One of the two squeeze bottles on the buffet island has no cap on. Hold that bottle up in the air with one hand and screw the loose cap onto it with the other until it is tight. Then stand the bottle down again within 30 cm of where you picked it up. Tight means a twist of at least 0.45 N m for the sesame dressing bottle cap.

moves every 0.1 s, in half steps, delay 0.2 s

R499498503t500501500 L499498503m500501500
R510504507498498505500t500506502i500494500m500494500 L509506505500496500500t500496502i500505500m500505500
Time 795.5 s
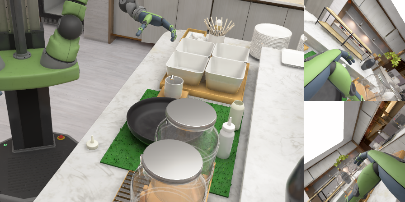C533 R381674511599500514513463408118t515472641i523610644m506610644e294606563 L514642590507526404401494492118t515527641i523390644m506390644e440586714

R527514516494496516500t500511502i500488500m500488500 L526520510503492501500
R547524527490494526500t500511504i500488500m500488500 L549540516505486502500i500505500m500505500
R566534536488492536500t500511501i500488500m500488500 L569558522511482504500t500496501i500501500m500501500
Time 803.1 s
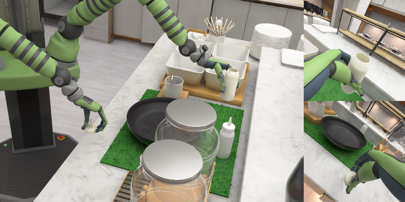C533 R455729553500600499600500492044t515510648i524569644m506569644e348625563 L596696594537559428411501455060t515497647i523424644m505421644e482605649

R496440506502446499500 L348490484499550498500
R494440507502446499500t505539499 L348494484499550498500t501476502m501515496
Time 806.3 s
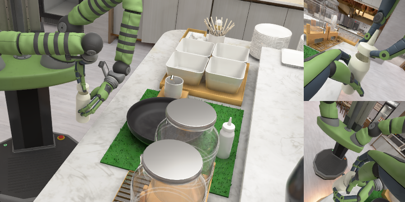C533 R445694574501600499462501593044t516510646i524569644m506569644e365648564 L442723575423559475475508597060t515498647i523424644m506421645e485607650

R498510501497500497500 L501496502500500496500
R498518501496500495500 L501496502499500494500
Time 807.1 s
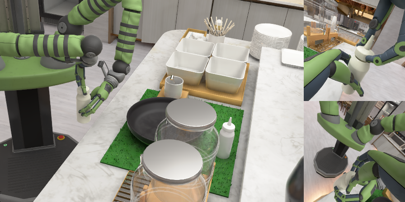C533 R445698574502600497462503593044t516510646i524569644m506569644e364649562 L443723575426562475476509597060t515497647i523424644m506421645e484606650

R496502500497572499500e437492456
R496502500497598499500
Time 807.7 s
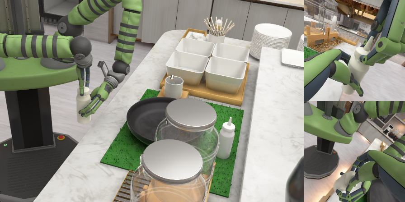C533 R445698574500600495510505599044t516510646i524569644m506569644e352646555 L443723575426562475476509597060t514497647i522424644m506421645e484607650

R494502501501638497500 Lt503478502i498524494
R494502501501630497500
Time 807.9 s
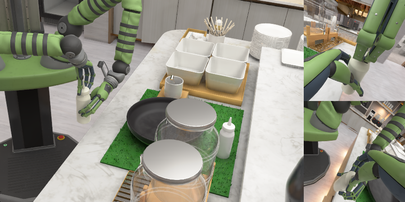C533 R445698574498600495545505589044t516510646i524569644m506569644e343641552 L443723575426562475476509597060t514497647i522424644m506421645e484607650

R494502501501622497500 L501494502
R494502501499614498500e493352608
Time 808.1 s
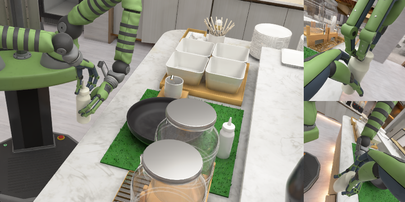C533 R445698574497600496574505567044t516510646i524569644m506569644e336632552 L443723575426562475476509597060t514497647i523424644m506421645e484607650

R494502501499608498500
R494500501499606498500
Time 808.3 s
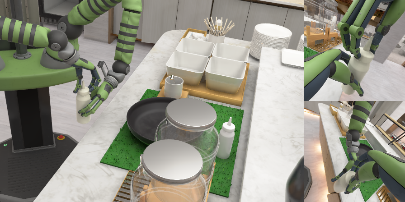C533 R445699574496600497592505538044t516510646i524569644m506569644e332621557 L443723575426562475476509597060t514497647i523424645m506421645e484607650

R494500501499604498500
R494498501499606498500
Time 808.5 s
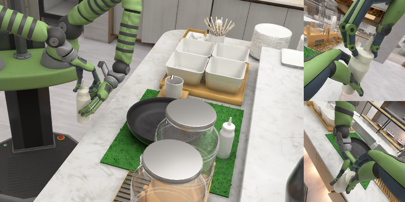C533 R445699574495600498599505510044t516510646i524569644m506569644e333609566 L443723575426562475476509597059t514497647i523424645m506421645e484607650

R494498501499608498500
R494498501499612498500e568460638
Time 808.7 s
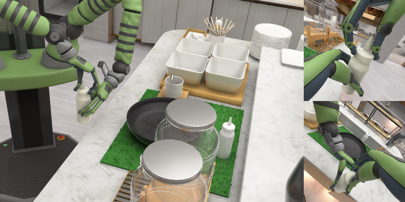C533 R445699574495600500598505482044t516510646i524569644m506569644e336600578 L443723575426562475476510597060t514497647i523424645m506421645e484607650

R496498502498622501500
R496500502498632501500 Lt503477502m500512497
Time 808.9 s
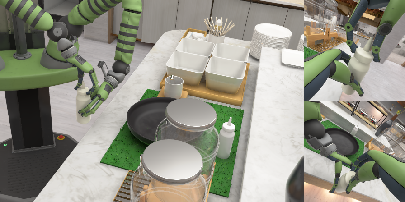C533 R445699574496600502589505456044t516510646i524569644m506569644e341594591 L443723575426562475476510597060t514497647i523424645m506421645e484607650

R497500503498640501500
R497500503498644501500
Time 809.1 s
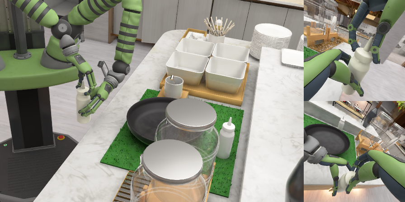C533 R444699574497600503572505431044t516510646i524569644m506569644e346591600 L443723575426562475476510597060t515497647i523424645m506422645e484607650

R495500504498644501500
R496500506498644501500e598566537
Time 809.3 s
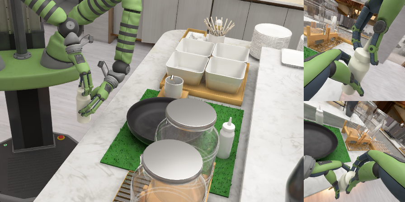C533 R445699574498600504543505410044t516510646i524569644m506569644e352592608 L443723575426562475476509597059t515497648i523424645m506422645e484607650

R496500506499644503500
R498500505501644502500
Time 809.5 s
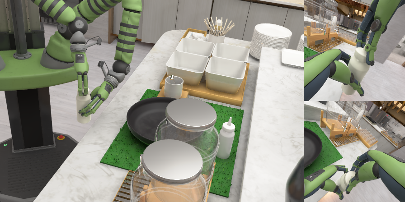C533 R445699574499600505505505400044t516510646i524569644m506569644e359595613 L443723575426562475476509597059t515497648i522424645m506422645e484606650

R498500505501644502500
R498500505500636500500
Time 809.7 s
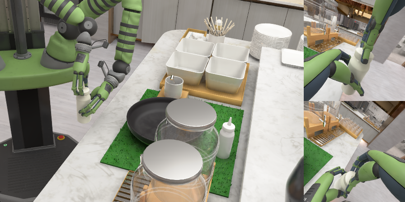C533 R445699574501600504468504405044t516510646i524569644m506569644e366600616 L443723575426562475476509597059t515497648i522424645m506422645e484606650

R498500505501622502500
R498500505500604500500
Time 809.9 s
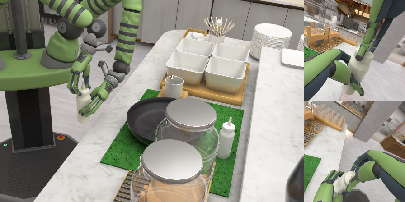C533 R445699574502600504434504425044t516510646i524569644m506569644e373607616 L443723575426562475476509597059t516497648i522424645m506422645e484606651

R500500504501584502500
R499500503500568500500
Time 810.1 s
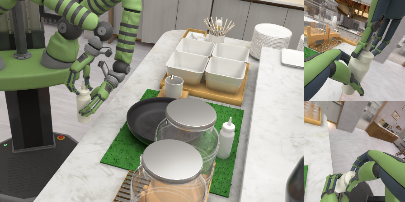C533 R445699574503600502413504452044t516510646i524569644m506569644e378613615 L443723575426562475476509597059t515497648i522424645m506422645e484606651

R497500503502554499500
R496500502502542499500
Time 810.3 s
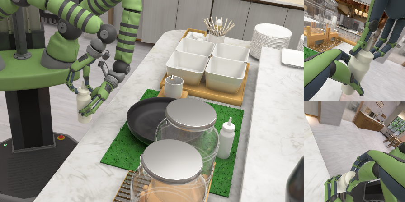C533 R445699574504600501403504475044t515510646i524569644m506569644e381618613 L443723575426562475476509597058t514496648i523425645m506422645e484606650

Lt504478502i498521494m500511498
Rt510537500i495476492
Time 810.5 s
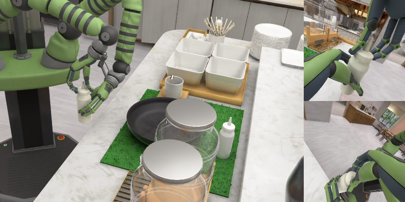C533 R445699574504600501401504490044t512510646i525568644m507570644e383621611 L443723575426562476476510597057t513496648i523426645m506422645e484607650

R497500503500508500500
Rt512536500m499484494 Lt506478501
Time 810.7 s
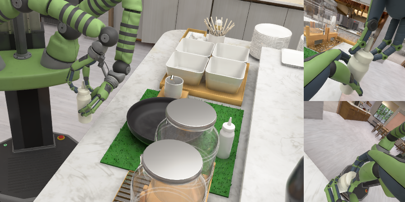C533 R445699574504600501400504498043t510511646i525568644m507570644e383622610 L443723575426562476477510597057t512496648i523426645m506422645e484607650

hold
Rt513537500
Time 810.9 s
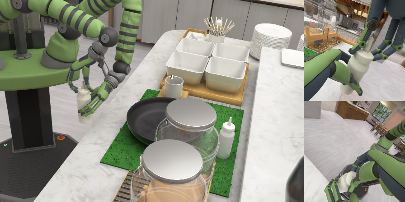C533 R445699574504600501400504500044t510511646i524568644m507570644e383623610 L443723575425562476477510597056t511495648i523426645m506422646e484607650

R496500502500508500500
R496500502500516500500 Lt508477502
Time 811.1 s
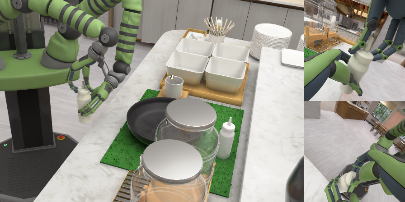C533 R445699574504600501400504500044t511510646i523568644m506570644e383623610 L443723575425562476477510597057t511496647i524426645m506422646e484607650

R496500502500524500500t513537500
hold
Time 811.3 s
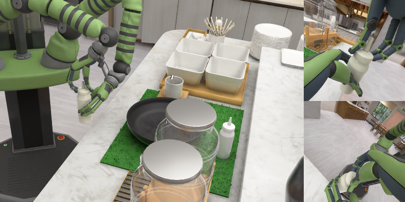C533 R445699574504600501400504500044t512510646i523568644m506570644e383623610 L443723575425562476477510597058t511497647i524426645m506422646e484607650

hold
Rt515537500 Lt509477502
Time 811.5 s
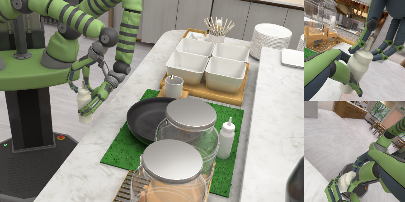C533 R445699574504600500400504505044t512510646i523568644m506570644e383623609 L443723575425562476477510597058t511497647i524426645m506422646e484607650

hold
hold
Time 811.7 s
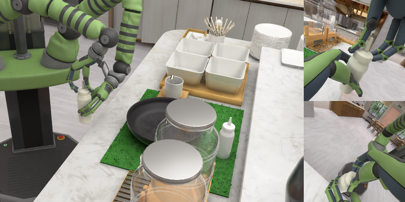C533 R445699574504600500400504508044t512510646i524568644m507570644e384624609 L443723575425562477478510597058t511497647i524426645m506422646e484607650

R496500502502502499500t509522502i497485496m499490497 Lt510477502m499511496
R496498502502498499500t501504501i499497500m500498500
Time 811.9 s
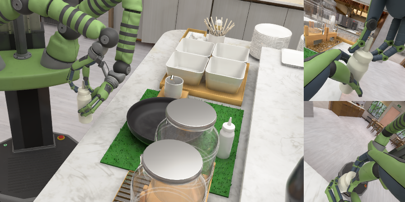C533 R445699574504600500400504508044t512510646i524568644m507570644e384624609 L443723575425562477478510597058t511497647i524426645m506422646e484607650

R496498502501494502500t500499500i500501500m500501500
R496494502501494502500t500499500i500502500m500502500 Lt510476503m499511497
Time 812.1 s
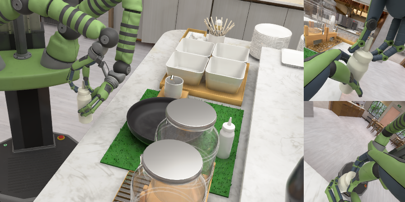C533 R445699574504600500400504508044t512510646i524569644m507570644e384624609 L443723575425562477478510597059t511497646i524426645m506422646e484607650

R497482503t500499500m500503500
R495462502500496500500t500499500i500502500m500503500
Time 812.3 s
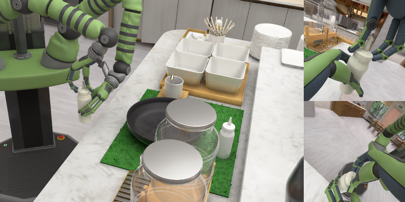C533 R445699574504600501400504506047t512508646i524570645m507570645e383623609 L443723575425562476477510597059t516498646i523426645m506422645e484607650

R494430501500490500500t501494499i500509499m500508499
R484406494500482500500t502487498i500513499m500512499 L501496502502498499500
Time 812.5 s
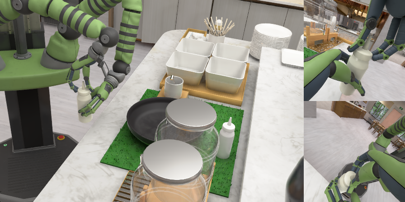C533 R445698574504600501400504505050t512507646i524571645m506572645e384623609 L443723575426562475476510597057t520497647i523426645m505423645e484607650

R460404479500474500500t502484497i499517499m500516499 L520496506502492499500t500478502m501508498
R431422458500470500500t502484500i499517500m500517500e434418494 L544492511500484500500t499476501i498520494m501511498
